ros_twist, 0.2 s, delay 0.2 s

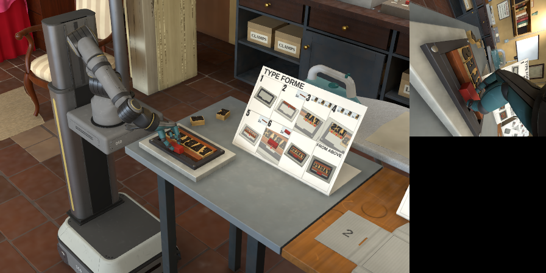R 473 -3 54, 44 13 -89, -5 99 12, 9, tips 14 24 104, 13 53 105, 5 38 53. Base. Camera 1641 -960 1044, -62 58 -53, 68 73 0

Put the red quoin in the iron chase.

twist: {linear: {x: 0.003, y: -0.001, z: -0.011}, angular: {x: -0.01, y: 0.24, z: 0.00}}
gripper: {position: 0.000}
thumb: {thumb_x: 0.000, thumb_y: 0.000, thumb_z: 0.000}
index: {index_x: 0.000, index_y: 0.000, index_z: 0.000}
middle: {middle_x: 0.000, middle_y: 0.000, middle_z: 0.000}
cmd_vel: {linear: {x: 0.000, y: 0.000}, angular: {z: 0.00}}
